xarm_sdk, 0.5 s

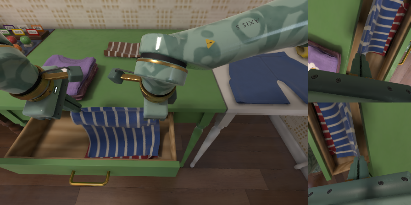R 470 8 877, 31 10 -95, 95 -1 31, 2. L 471 222 881, 32 -10 -94, -95 -2 -32, 2. Base. Head 0 50. Camera 222 0 1200, 64 0 -77, 0 -100 0
right.set_servo_cartesian([469.5, 8.0, 876.9, 162.1, -5.8, 91.3])
right.set_gripper_position(19)
left.set_servo_cartesian([470.5, 222.2, 881.2, -161.5, -6.0, -90.8])
left.set_gripper_position(18)
base.move(0.0, 0.0, 0.0)
head.move(0.0, 50.0)

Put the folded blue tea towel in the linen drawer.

right.set_servo_cartesian([495.0, 7.5, 845.2, 157.7, -5.7, 91.3])
right.set_gripper_position(11)
left.set_servo_cartesian([497.2, 222.6, 849.0, -157.3, -6.0, -90.9])
left.set_gripper_position(16)
